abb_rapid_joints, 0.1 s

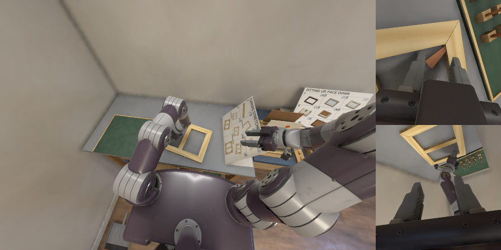R joints 41 1 19 129 -128 -59 37, 326 -217 366, 30 63 -72, -90 44 1, 52. L joints -12 71 14 78 140 -48 17, 421 220 43, -24 54 -81, 55 76 34, 42. Torso joints 879. Base. Camera 13 10 883, 55 9 -83, 15 -99 0
T_ROB_R: MoveAbsJ [40.5,0.5,19.3,128.6,-128.1,-59.1,36.9], vmax, fine, tool0;
T_ROB_R: g_MoveTo 51.8;
T_ROB_L: MoveAbsJ [-12.1,70.8,14.3,78.0,139.9,-47.7,17.1], vmax, fine, tool0;
T_ROB_L: g_MoveTo 42.2;
Set_torso [879.2];
Set_base [0.0,0.0,0.0];

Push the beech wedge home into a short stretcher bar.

T_ROB_L: MoveAbsJ [-11.2,69.9,15.5,77.0,142.0,-47.3,33.8], vmax, fine, tool0;
